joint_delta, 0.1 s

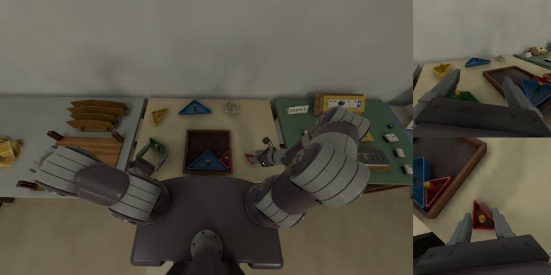R joints 40 14 78 88 94 32 1, 323 -252 57, 37 38 -85, 71 -71 -1, 46. L joints 71 57 54 95 -97 -82 149, 314 254 126, 87 -48 -7, -49 -87 -10, 94. Torso joints 780. Base. Camera 7 2 837, 48 1 -88, 2 -100 0

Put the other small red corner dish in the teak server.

R496512515478515500488500 B500500500
